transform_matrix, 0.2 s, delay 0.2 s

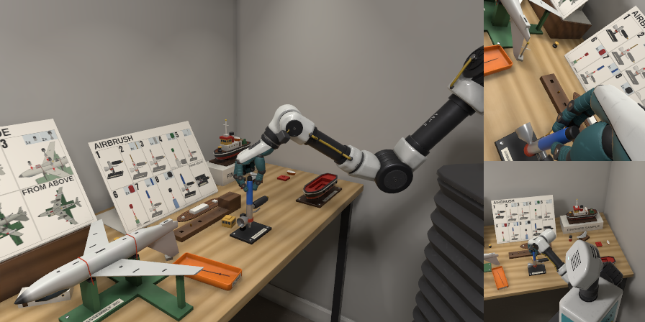R 570 -312 157, 0 1 -100, 100 -9 0, 9, tips 15 33 124, 24 57 125, 6 58 125, -10 41 57, -22 41 52. Base. Camera 641 625 538, -5 -95 -31, -100 5 0
matrix: 0.093 0.996 0.001 0.570 0.996 -0.093 0.008 -0.312 0.008 0.000 -1.000 0.157; gripper: 0.009; thumb: 0.015 0.033 0.124; index: 0.024 0.057 0.125; middle: 0.006 0.058 0.125; ring: -0.010 0.041 0.057; little: -0.022 0.041 0.052
base: 0.000 0.000 0.000

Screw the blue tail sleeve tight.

matrix: 0.858 0.514 -0.003 0.570 0.514 -0.858 0.001 -0.312 -0.002 -0.002 -1.000 0.156; gripper: 0.000; thumb: 0.016 0.048 0.119; index: 0.022 0.049 0.122; middle: 0.005 0.050 0.122; ring: -0.010 0.043 0.056; little: -0.021 0.041 0.051
